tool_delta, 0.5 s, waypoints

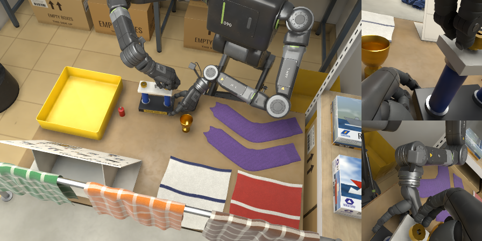R -46 1018 816, 4 100 0, 100 -4 0, 30, tips 15 24 124, 23 69 126, 7 69 125, -10 40 66, -22 39 59. L -27 1155 814, -76 64 9, 11 0 99, 51, tips 15 -2 125, 15 -91 125, 6 -45 63, -10 -43 56, -22 -41 51. Base. Camera 1173, 1 84 54, 100 -1 0

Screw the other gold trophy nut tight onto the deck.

R500500500500500500487t500506500i500491500m500493500r500500500l500500500 L500500500500500500485t502465496i503537495m500500500r500500500l500500500 B500500500
